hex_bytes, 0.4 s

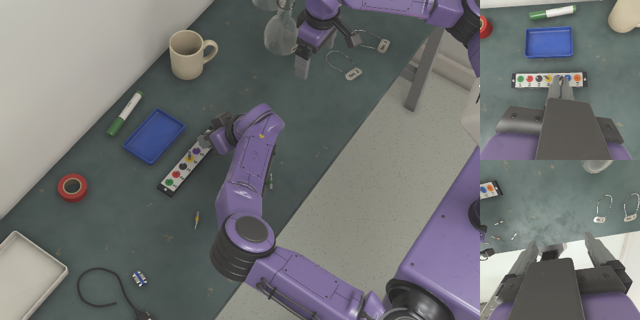R 198 1351 1080, 0 100 0, 57 0 82, 94. L -32 1479 945, -53 78 34, 69 16 71, 6. Camera 1546, 2 86 52, 100 -3 0

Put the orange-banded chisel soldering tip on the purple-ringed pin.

8008008008008008000007D67BB8A87CE82D645FFF
